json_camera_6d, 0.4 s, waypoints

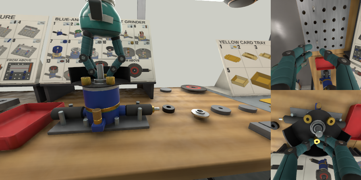R -82 -44 258, -5 94 34, -97 4 -25, 5, tips 0 -12 144, 12 12 145, -12 8 146. L -479 -80 114, 0 96 28, 7 -28 96, 19, tips 0 19 145, 12 -18 146, -12 -18 147. Base. Head -6 16. Camera 149, 0 -96 -27
{"right": {"position": [-0.082, -0.044, 0.258], "rotation": [0.245, 0.341, -0.908, -0.968, 0.038, -0.247], "gripper": 0.005, "thumb": [0.000, -0.012, 0.144], "index": [0.012, 0.012, 0.145], "middle": [-0.012, 0.008, 0.146]}, "left": {"position": [-0.479, -0.080, 0.114], "rotation": [-0.998, -0.019, 0.064, 0.066, -0.275, 0.959], "gripper": 0.019, "thumb": [0.000, 0.019, 0.145], "index": [0.012, -0.018, 0.146], "middle": [-0.012, -0.018, 0.147]}, "base": [0.000, 0.000, 0.000], "head": [-0.107, 0.276]}

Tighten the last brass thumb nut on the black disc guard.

{"right": {"position": [-0.081, -0.043, 0.256], "rotation": [-0.233, 0.353, -0.906, -0.971, -0.130, 0.199], "gripper": 0.000, "thumb": [0.000, 0.012, 0.131], "index": [0.012, -0.008, 0.136], "middle": [-0.012, -0.010, 0.136]}, "left": {"position": [-0.479, -0.080, 0.114], "rotation": [-0.998, -0.019, 0.063, 0.066, -0.275, 0.959], "gripper": 0.019, "thumb": [0.000, 0.020, 0.145], "index": [0.012, -0.019, 0.146], "middle": [-0.012, -0.018, 0.147]}, "base": [0.000, 0.000, 0.000], "head": [-0.108, 0.276]}
